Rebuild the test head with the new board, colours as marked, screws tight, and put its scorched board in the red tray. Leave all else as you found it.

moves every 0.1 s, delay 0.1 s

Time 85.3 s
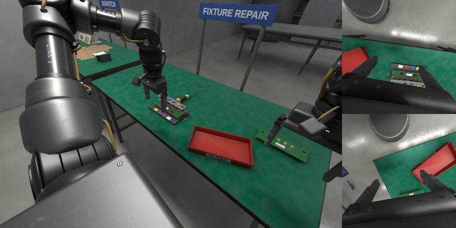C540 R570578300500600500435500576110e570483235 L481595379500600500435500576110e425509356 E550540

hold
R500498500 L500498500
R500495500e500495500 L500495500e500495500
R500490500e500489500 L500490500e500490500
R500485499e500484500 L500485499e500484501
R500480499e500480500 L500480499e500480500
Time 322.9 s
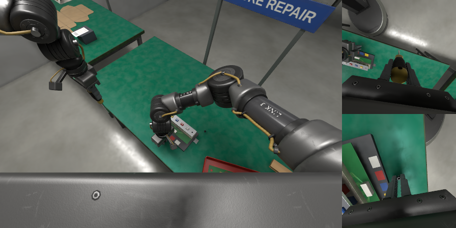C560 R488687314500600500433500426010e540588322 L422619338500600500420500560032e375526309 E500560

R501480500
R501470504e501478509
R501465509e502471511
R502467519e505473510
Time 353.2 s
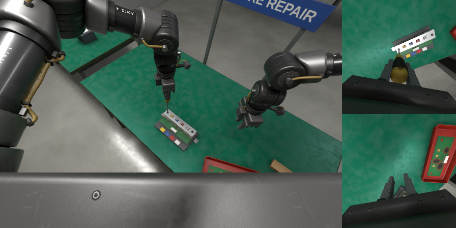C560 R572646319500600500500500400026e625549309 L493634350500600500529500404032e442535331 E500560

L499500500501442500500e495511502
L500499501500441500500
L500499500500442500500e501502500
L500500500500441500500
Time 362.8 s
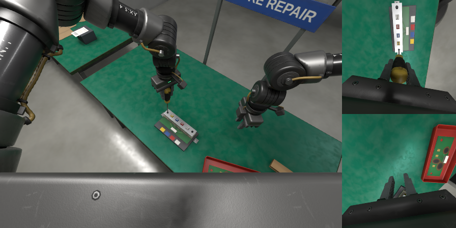C560 R572646320500600500500500400026e625549309 L493636350501600500412501453032e447528329 E500560

L500501500
hold
hold
L499498500500496500500
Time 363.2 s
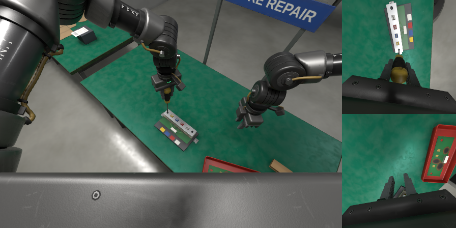C560 R572646320500600500500500400026e624549309 L493636350500600500409500458032e448527329 E500560

L499496500500489500500
L500495500500471500500
L501497500500453500500
L500499500500444500500
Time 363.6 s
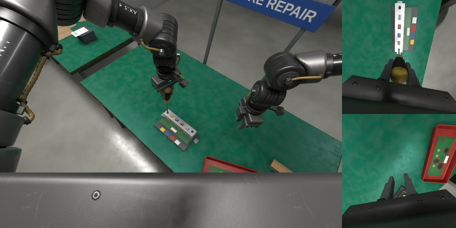C560 R572646319500600500500500400026e625549309 L493634350500600500425500434032e446528329 E500560

L500500500500442500500
L500500500500442500500
L500500501500442500500
L500500500500442500500
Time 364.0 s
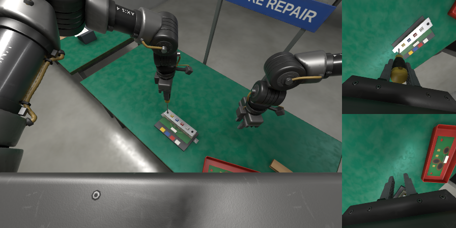C560 R572646319500600500500500400026e625549309 L493634350500600500497500400032e443534331 E500560

L500500500500442501500
L500500500500441501500
L499499500501441500500e497510501
L499499500501442500500e496504501
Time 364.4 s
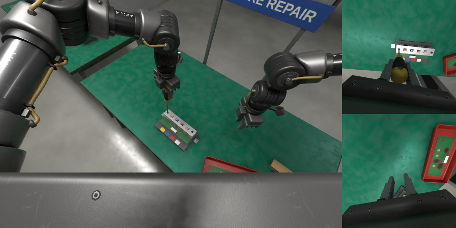C560 R572646319500600500500500400026e625549309 L493634350500600500572500431032e441540332 E500560

L499500500500442500500e500501500
L500500500500442500500e501499500
L500501499500441500500e501502500
L500499499500441500500e500499500
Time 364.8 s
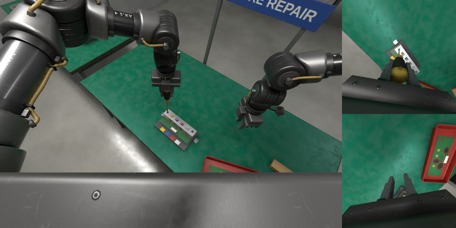C560 R572646319500600500500500400026e625549309 L493634350500600500600500507032e440541332 E500560

L499500499500441500500e499499500
L499499500500442500500e499499500
L499499499500441500500e499499500
L500500499500441500500e500501500
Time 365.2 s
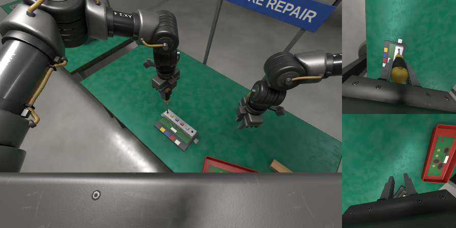C560 R572646319500600500500500400026e625549309 L493634350500600500562500578032e440541332 E500560

L500500499500441500500e500500500
L500500500500442500500e500501500
L500500500500445500500e500498500
L500503499500457500500e501500500
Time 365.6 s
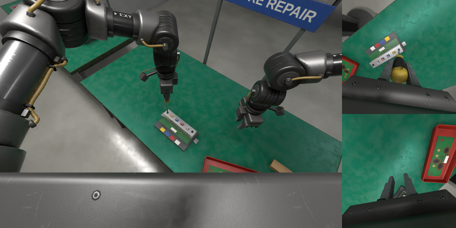C560 R572646319500600500500500400026e625549309 L493634350500600500484500599032e439541332 E500560

L500505499500473500500
L500505499500488500500
L500502500500496500500
hold
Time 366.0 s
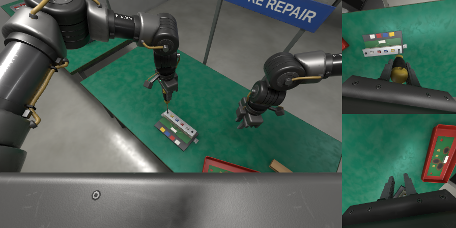C560 R572646320500600500500500400026e625549310 L493636350500600500452500588032e440542333 E500560

hold
L499502500500523500500
L499502500500545500500e503490499
L500502501500555500500
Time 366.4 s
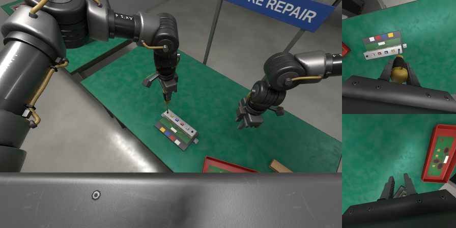C560 R572647320500600500500500400026e625549310 L493636350500600500469500595032e440542332 E500560

L500502501500557500500e509485497
L500502501500557500500
L500502500500557500500
L500502500500557500500
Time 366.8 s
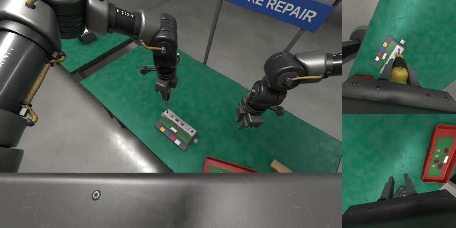C560 R572646320500600500500500400026e625549310 L493636350500600500546500589032e442536331 E500560

L500503500500557500500
L500502500500557500500
L500502500500557500500
L500502500500557500500e504498499
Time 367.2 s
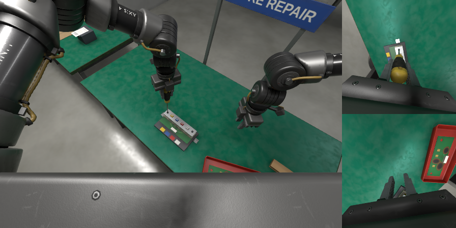C560 R572646320500600500500500400026e625549310 L493636350500600500596500529032e445531330 E500560

L500502500500557500500e502501500
L500502500500558500500e500504501
L500502500500556500500
L499500500500489500500e500500500
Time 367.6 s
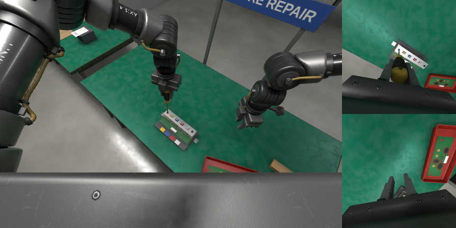C560 R572646320500600500500500400026e625549309 L493636350500600500589500453032e446530330 E500560

hold
hold
hold
hold
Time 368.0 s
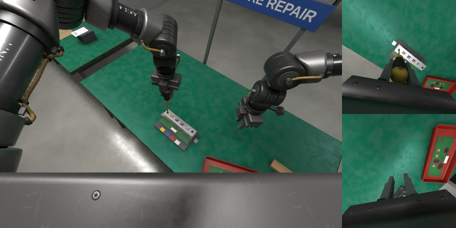C560 R572646319500600500500500400026e625549309 L493636350500600500595500470031e446530330 E500560

L500500500500506500500
L500498500500512500500
L500491500500508500500e497498500
L500483500500496500500e494496500
